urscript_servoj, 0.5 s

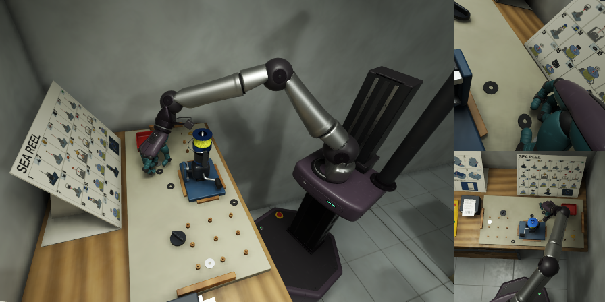R joints 54 52 21 60 22 56 -67, 593 -342 887, -3 12 -99, 96 28 0, 18, tips 17 24 106, 17 70 108, 6 44 75, -10 40 66, -21 39 59. Torso joints 576. Base. Camera 809 232 1484, -52 -57 -64, -79 61 9
servoj([0.9453, 0.9046, 0.3703, 1.0555, 0.3800, 0.9821, -1.1641])
rq_move(207)
set_thumb([0.017, 0.024, 0.106])
set_index([0.017, 0.070, 0.108])
set_middle([0.006, 0.044, 0.075])
set_ring([-0.010, 0.040, 0.066])
set_little([-0.021, 0.039, 0.059])
set_torso([0.576])
set_base([0.000, 0.000, 0.0000])

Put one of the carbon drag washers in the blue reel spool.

servoj([0.9456, 0.9186, 0.3726, 1.0699, 0.3817, 0.9559, -1.1774])
rq_move(218)
set_thumb([0.018, 0.029, 0.106])
set_index([0.017, 0.065, 0.108])
set_middle([0.006, 0.044, 0.074])
set_ring([-0.011, 0.040, 0.066])
